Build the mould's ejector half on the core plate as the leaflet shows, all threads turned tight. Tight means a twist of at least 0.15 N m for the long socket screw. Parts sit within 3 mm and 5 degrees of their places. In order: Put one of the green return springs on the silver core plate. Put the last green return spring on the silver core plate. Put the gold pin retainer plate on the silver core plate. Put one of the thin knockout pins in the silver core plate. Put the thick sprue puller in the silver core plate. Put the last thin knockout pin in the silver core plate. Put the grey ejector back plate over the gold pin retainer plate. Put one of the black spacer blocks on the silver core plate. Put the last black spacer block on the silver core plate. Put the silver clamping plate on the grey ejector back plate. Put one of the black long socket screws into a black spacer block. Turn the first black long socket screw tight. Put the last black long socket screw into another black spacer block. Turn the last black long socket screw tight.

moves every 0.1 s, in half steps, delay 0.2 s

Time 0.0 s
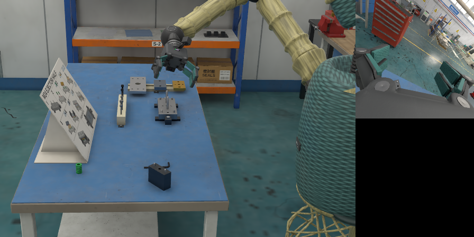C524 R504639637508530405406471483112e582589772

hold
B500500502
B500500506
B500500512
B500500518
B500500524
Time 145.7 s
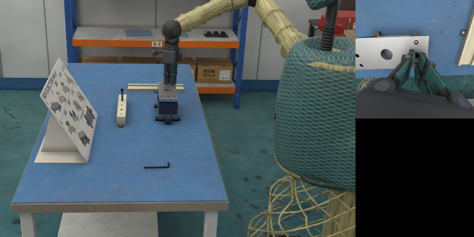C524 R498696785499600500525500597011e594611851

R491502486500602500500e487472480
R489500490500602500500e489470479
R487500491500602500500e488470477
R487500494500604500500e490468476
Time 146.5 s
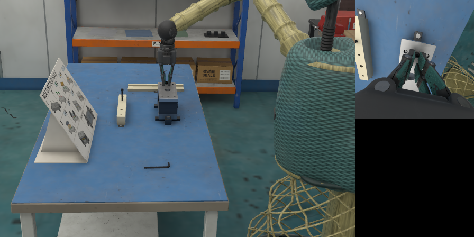C524 R493696782500600500599500489011e589599842

R492502510500608500500e494462468
R495502510502610499500e495458465
R497502514502612499500e497456462
R501502513502612499500e499454458
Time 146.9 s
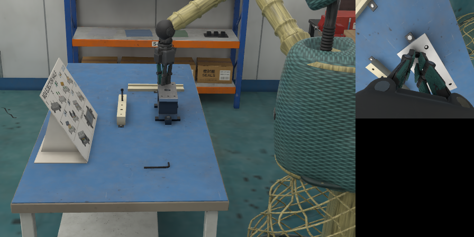C524 R491697783500600499567499425011e588591836

R504502514502614499500e499450453
R506502513502612499500e499448449
R509502511502612499500e496446441
R513500509502612499500e494444435
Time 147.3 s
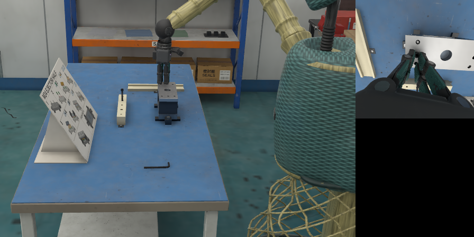C524 R490697786499600499475499403011e587581827

R513500506502612499500e493444429
R515500505499612498500
R517500501499612498500
R515500498502610499500e485450405
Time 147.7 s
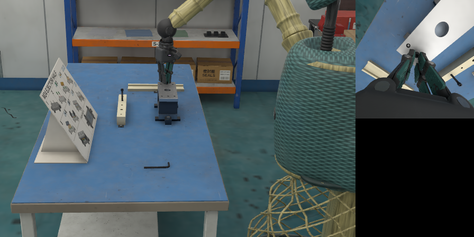C524 R492697789499600499410499456011e587569814

R516500495502612499500e481456403
R514500491501612497500e478460398
R511500491501594497510e480470411
R506500494502550499509
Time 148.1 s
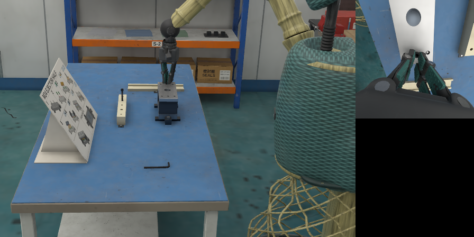C524 R496697789499600499408499540011e585558794

hold
hold
hold
R502498499500500500500
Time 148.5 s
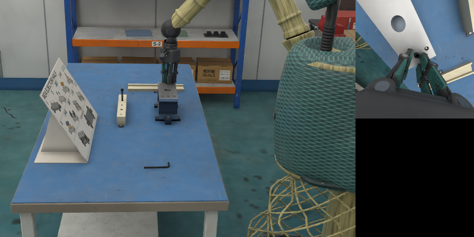C524 R497697788500600500426500568020e582555782

hold
hold
hold
R494498502500450500500
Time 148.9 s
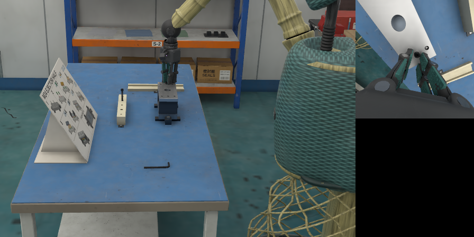C524 R497697788500600500427500568020e582554782

R489498505500402500500e518530588
R486500509500388500500e520540603
R485500502500386500500e514546597
R484500493500388500500e512550590
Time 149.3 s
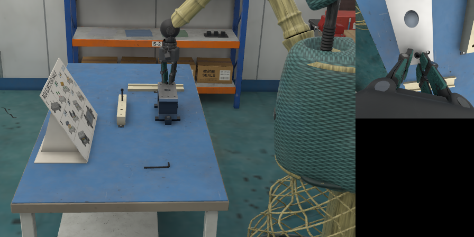C524 R496697788500600500407500537020e584557792

R486500492500388500500e508554585
R489500493500388500500e507554578
R490500492500388500500e504556571
R493500488500388500500e503554562
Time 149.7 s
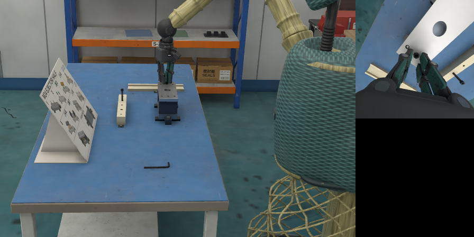C524 R492697788500600500418499442020e587568812

R495500484500386500500e500554557
R497500483500386500500e500552552
R502502485500386500500e500550545
R505502485500388500500e502548541
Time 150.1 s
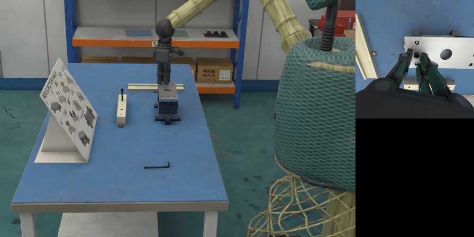C524 R490696786500600500480500402020e587580826

R507498484500388500500e502546537
R508500486500388500500e502542534
R510500489500390500500e504540533
R513500494499394498500e508538531
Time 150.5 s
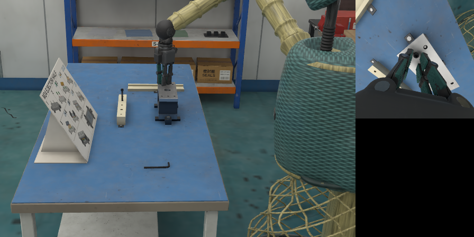C524 R491696783500600500571500429020e588591836

R514500496500394500500e508536528
R515500498500394500500e510536527
R513500501500394500500e512534526
R512500504500396500500e510534524
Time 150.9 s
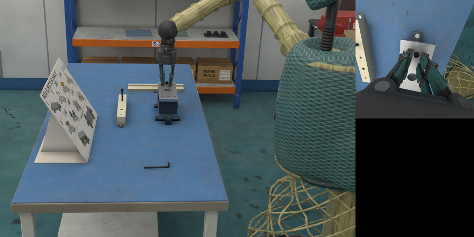C524 R494696782500600500600500504020e589599842

R510500505500398500500e510534524
R509500506500398500500e508532521
R508502509500400500500e509530518
R505502508502410499480e508526516
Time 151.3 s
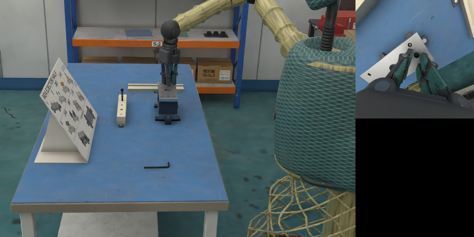C524 R496696783499600500567500574020e592606848

R503500505500448500500e504516510
R501500502500484500500
R501498497500498500500
hold
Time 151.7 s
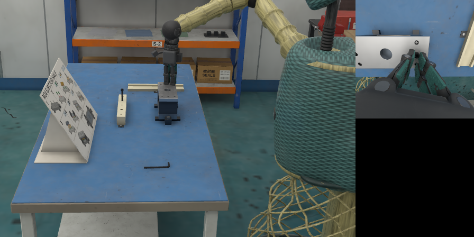C524 R498697785499600500521500598012e594612852

hold
R497498492500542500500
R494498487500586500500e490478485
R491498486500600500500e488474481
R491498489500602500500e489470479
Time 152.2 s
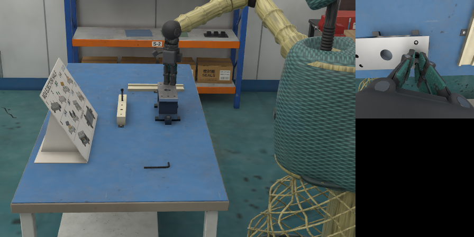C524 R497697784500600500533500594011e593610851

R489498490500602500500e489468479
R489498493501602502500e491468478
R488498496501604502500e490466473
R487498499500606500500e490466473
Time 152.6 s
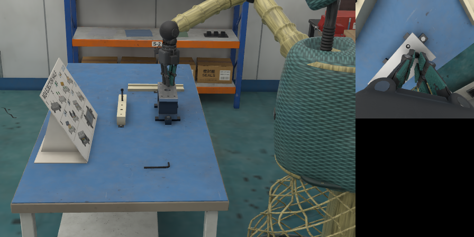C524 R495697782500600500590500544011e590604846

R487498501500608500500e492464472
R489498505501608502500e495462473
R491498508503608501500e495460470
R494498509502608499500e495458465
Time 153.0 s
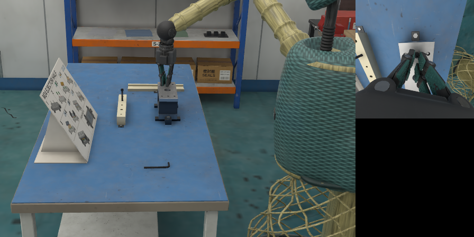C524 R492697782500600499594499465011e588597840

R496498512502608499500e498456463
R499498513502610499500e499454461
R501498513502612499500e499452458
R506498513502614499500e499448453
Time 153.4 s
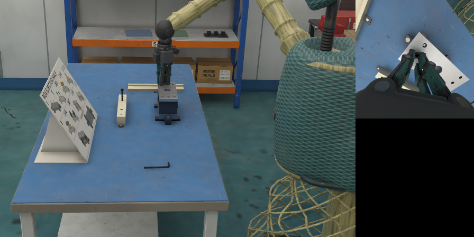C524 R490697784500600499537499407011e587588833

R507498512502614499500e499446446
R511498510502612499500e497444438
R511498507502612499500e495444432
R515498505501612497500e492444424
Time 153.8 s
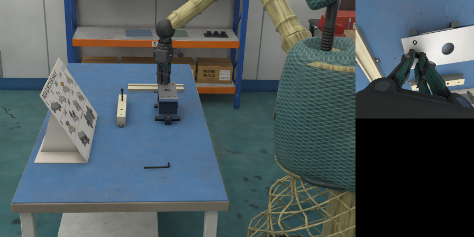C524 R490697787499600499453498412011e587578824

R515498502501614497500e490444417
R516498499501614497500e486446410
R517498497502612499500e484450404
R515498493502612499500e482456400
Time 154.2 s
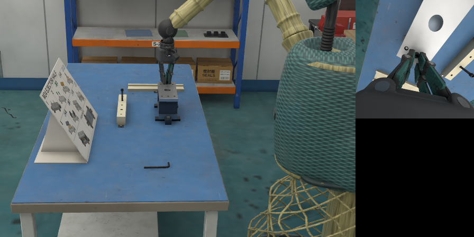C524 R493698789499600499405499469011e587566808

R514498491501606497510e480464404
R507498493499566498508
hold
hold
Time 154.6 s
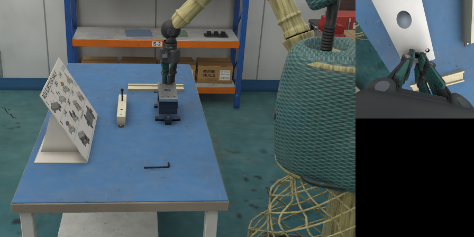C524 R496698788499600500421500561015e583556788

R502500503
R502498499502500499500
hold
hold
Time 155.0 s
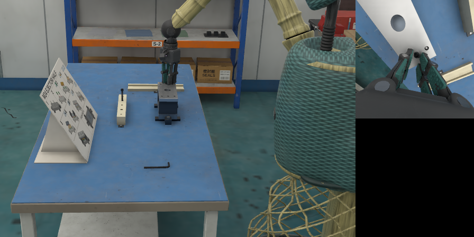C524 R497698788500600500426500568020e583555785

hold
hold
hold
R494498502500450500500
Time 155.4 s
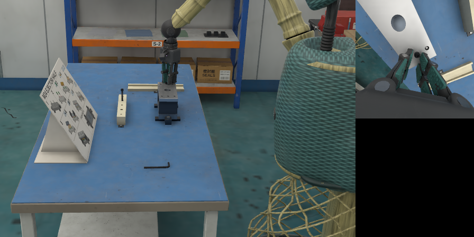C524 R497697788500600500427500568020e582555785

R489498505500402500500e519532590
R485500507500388500500e520544603
R485500502500386500500e514548597
R485500495500386500500e510552591
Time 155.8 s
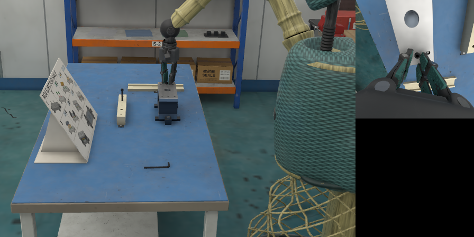C524 R496697788500600500407500536019e584558794

R486500492500386500500e507554583
R487500491499388498500e505556575
R490500492499388498500e505556568
R493500488500386500500e502554560
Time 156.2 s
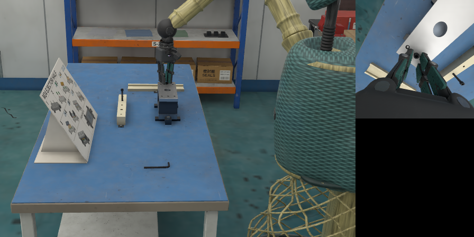C524 R492697788499600500413500451020e587569814

R495500484500386500500e501552554
R498500485500386500500e499550548
R500502486500386500500e502550544
R504502483500388500500e501546539
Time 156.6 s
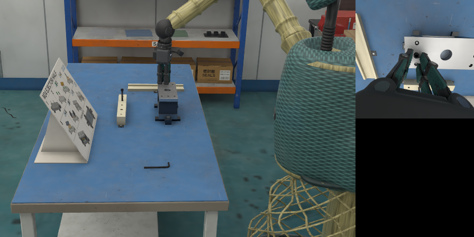C524 R490697786500600500492500400019e587582828

R507500484500390500500e502542534
R509498487500392500500e504540533
R511500491499392498500e506540532
R513500494499392498500e506538529
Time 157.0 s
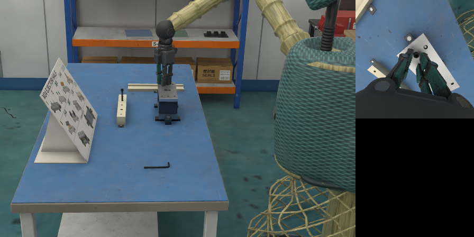C524 R491697783500600500571500429019e588592836

R513502494500392500500e508536528
R514500496500392500500e510534527
R514500500500396500500e512534526
R512500504500396500500e512532523
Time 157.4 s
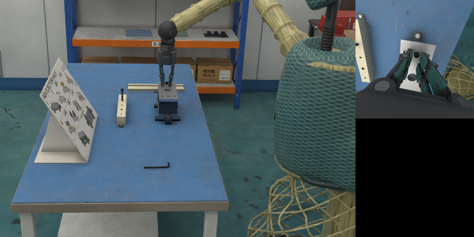C524 R494697782500600500600500495020e589600843

R511500507499396498500e512532523
R510500508499398498500e511532521
R506500510500398500500e510530520
R505502508500406500480e508526516
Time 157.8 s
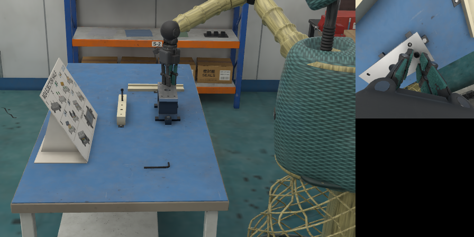C524 R496697783500600500573500568019e592607848

R503502505500444500500
R500500500500482500500
hold
hold
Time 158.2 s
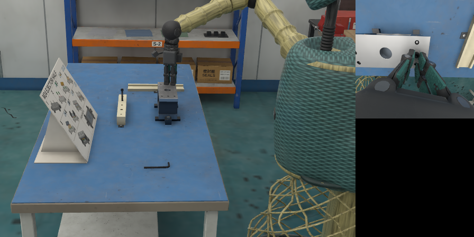C524 R498697785500600500518500598012e593613852

hold
R497498492500542500500
R494498487500586500500e490478485
R491498486500600500500e489474483
R490498488501602502500e490470480
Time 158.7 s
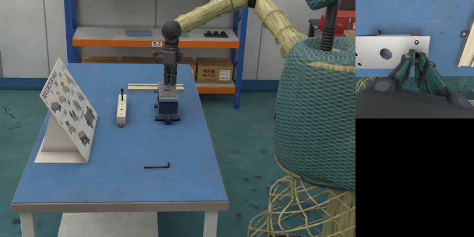C524 R498697784500600500530500595012e593611851

R489498490501604502500e489468479
R487498494500604500500e491468478
R488498496500604500500e490468476
R488498500501606502500e492468476
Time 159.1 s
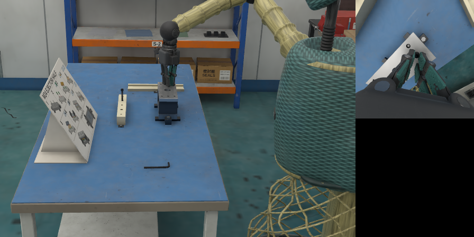C524 R496697782500600500589500546012e590605847

R488498503501608502500e493464474
R490498506503610501500e494460471
R491498508502610499500e494460468
R493498511502610499500e496458467
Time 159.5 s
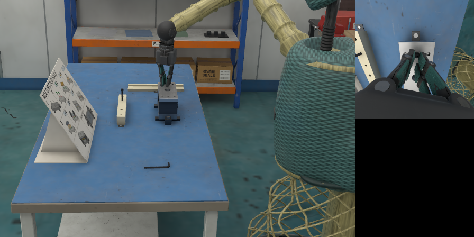C524 R493697782500600499597500478012e588598841

R496498512502610499500e498456466
R499498513502610499500e500454462
R501498513502612499500e499450458
R506498513502614499500e499448453
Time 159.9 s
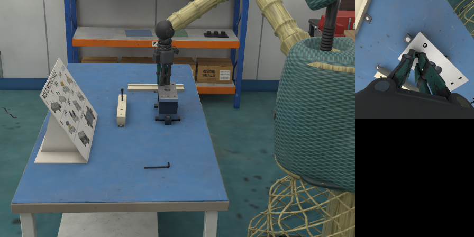C524 R490697784500600499548499412012e587590835

R507498512502614499500e497446447
R511498510501614497500e498444440
R514498508501614497500e496442434
R515496505501614497500e495442428
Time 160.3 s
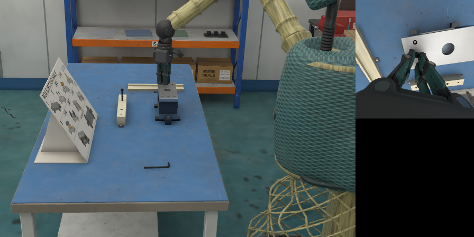C524 R490698787499600499464498407012e588579826

R515496502501614497500e492444420
R516496499501614497500e489444412
R516496495501614497500e485448405
R516496492502614499500e482452400
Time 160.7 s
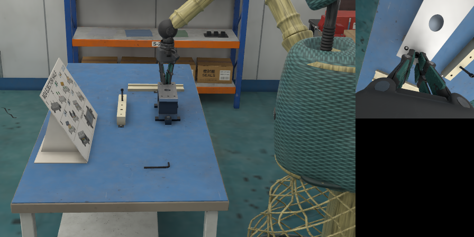C524 R493698789499600499402499479012e587567810

R512496490502604499510e482460405
R507496493500564500508e488478439
hold
R501500502499502498500
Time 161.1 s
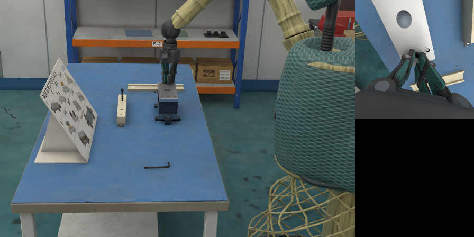C524 R496698788499600500420499560013e583557790

R501500502
hold
hold
hold
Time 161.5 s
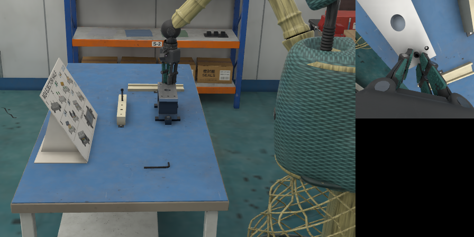C524 R497698788500600500426500567020e583556787

hold
hold
hold
R497498502500452500500
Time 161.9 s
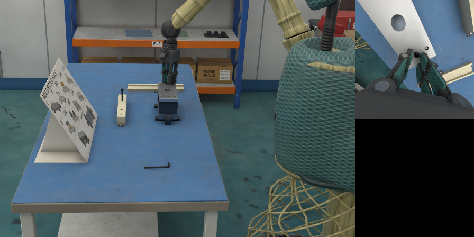C524 R497698788500600500426500567020e583556787

R489498505500402500500e518532585
R485500507500386500500e517546603
R485500502500386500500e514552597
R485500495500386500500e511554588
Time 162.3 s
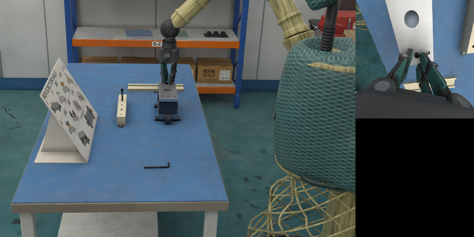C524 R495697789500600500403500526020e585559796

R486500492500384500500e508556580
R489500493500386500500e503556572
R490500492500386500500e503556564
R493500488500386500500e501556558
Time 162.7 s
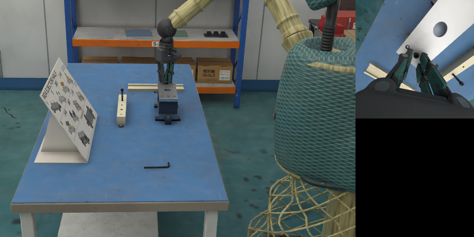C524 R492697788500600499419499441020e587571816

R495500484500386500500e500554552
R499500484500388500500e500548545
R502502485500390500500e500546540
R504500483500392500500e499544536
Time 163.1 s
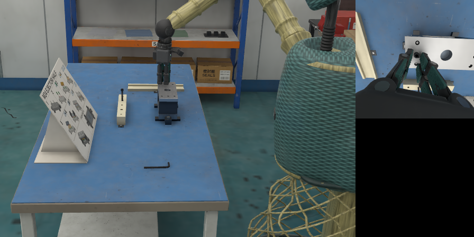C524 R490697786500600500494500400020e588583829

R505500485500392500500e500542531
R509500487500392500500e504538528
R511500491500390500500e505538530
R512498493500392500500e506536529
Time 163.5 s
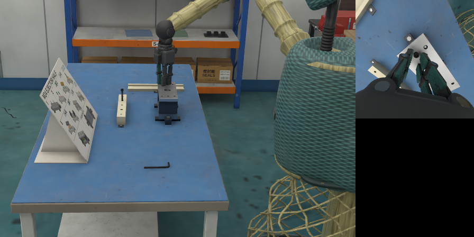C524 R491697783500600500570500429020e588593837

R513500494499396498500e507536526
R512500497499396498500e509534525
R514500500500396500500e510534524
R512500504500396500500e512532523
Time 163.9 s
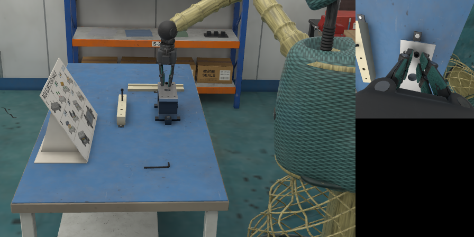C524 R494697782500600500600500503020e589601843

R510500505500398500500e511530521
R509500506500400500500e510530520
R508500509500402500500e509528518
R506502510500402500480e509530518
